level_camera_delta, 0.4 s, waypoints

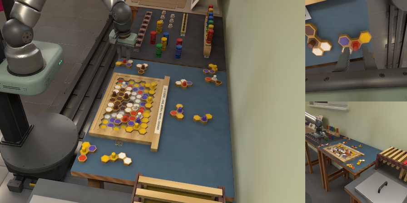R -82 736 1119, 3 99 14, -97 0 26, 26. Base. Camera 779, 4 67 74, 100 -6 0

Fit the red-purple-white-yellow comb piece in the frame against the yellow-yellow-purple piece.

R500517500500500500500 B500500500
